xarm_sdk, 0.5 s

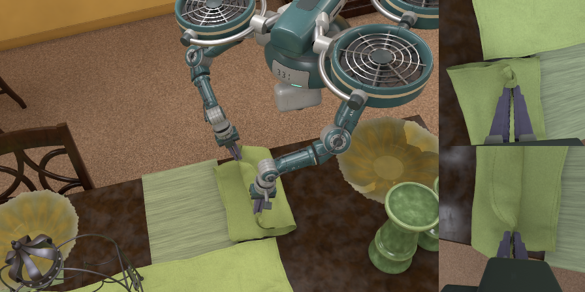R 243 -159 124, -4 27 -96, 70 -68 -22, 5. L 401 25 126, 19 -11 -98, 66 -72 21, 5. Camera 976 459 1510, -43 -41 -80, -56 82 -12
right.set_servo_cartesian([243.4, -158.9, 124.0, -167.3, -9.5, 43.9])
right.set_gripper_position(51)
left.set_servo_cartesian([400.7, 24.5, 126.0, 167.8, -3.6, 43.0])
left.set_gripper_position(52)

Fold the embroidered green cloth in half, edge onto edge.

right.set_servo_cartesian([247.7, -163.1, 116.8, -167.4, -9.2, 44.0])
right.set_gripper_position(45)
left.set_servo_cartesian([404.8, 20.4, 117.6, 166.0, -4.2, 43.0])
left.set_gripper_position(0)
